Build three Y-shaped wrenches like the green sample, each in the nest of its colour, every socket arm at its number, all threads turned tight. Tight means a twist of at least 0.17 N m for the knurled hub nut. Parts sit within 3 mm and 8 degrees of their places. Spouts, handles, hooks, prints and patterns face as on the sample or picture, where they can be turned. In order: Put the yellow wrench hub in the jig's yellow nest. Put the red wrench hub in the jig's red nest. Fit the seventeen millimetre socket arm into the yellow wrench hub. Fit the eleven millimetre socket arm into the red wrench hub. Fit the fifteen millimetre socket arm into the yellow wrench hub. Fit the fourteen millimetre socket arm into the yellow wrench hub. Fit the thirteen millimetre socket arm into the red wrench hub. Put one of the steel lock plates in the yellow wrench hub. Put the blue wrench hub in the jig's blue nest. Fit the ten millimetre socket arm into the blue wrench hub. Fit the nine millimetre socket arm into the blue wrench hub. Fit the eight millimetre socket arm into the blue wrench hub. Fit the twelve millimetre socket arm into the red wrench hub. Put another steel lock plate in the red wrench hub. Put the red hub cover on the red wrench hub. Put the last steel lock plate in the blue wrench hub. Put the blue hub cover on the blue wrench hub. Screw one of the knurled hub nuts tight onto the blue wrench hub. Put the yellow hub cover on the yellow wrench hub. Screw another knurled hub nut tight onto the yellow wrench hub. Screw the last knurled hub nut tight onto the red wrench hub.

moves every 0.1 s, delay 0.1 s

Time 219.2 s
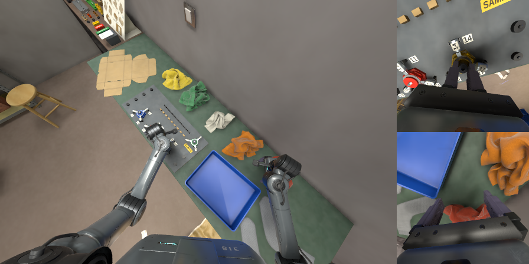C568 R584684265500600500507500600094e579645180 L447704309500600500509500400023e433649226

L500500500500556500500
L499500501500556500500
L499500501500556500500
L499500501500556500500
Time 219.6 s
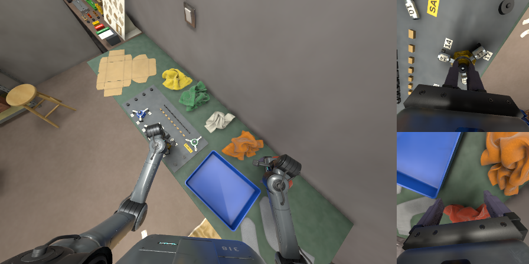C568 R584684265500600500507500600094e579645180 L447705309500600500430500428023e434650222

L500500501500556500500
L500500501501555500500
L500500501501556500500
L500500501500556500500
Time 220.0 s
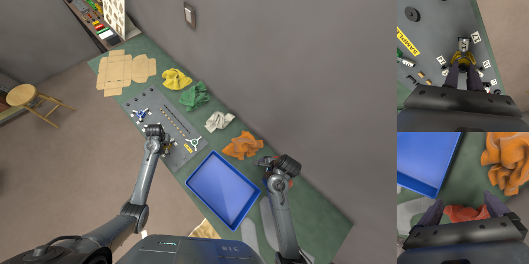C568 R584684265500600500507500600094e579645180 L447705309500600500400500507023e436650220

L500500501500556500500
L500500501501556500500
L500500501501556500500
L500500501500556500500
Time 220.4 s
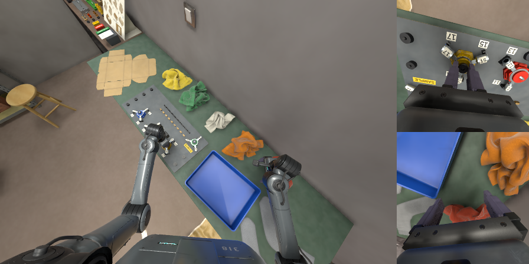C568 R584684265500600500507500600094e579645180 L447705309500600500441500581023e438650219

L500500501500556500500
L500500501501556500500
L500500501501556500500
L500500501500556500500
